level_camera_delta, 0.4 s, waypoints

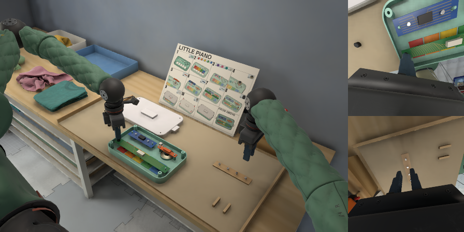R 257 673 703, 0 100 0, -63 0 -78, 22. L -212 739 872, 0 100 0, 36 0 -93, 0. Camera 802, 1 59 81, 100 -1 0

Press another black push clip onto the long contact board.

R499499499500500500500 L499494500500500500500
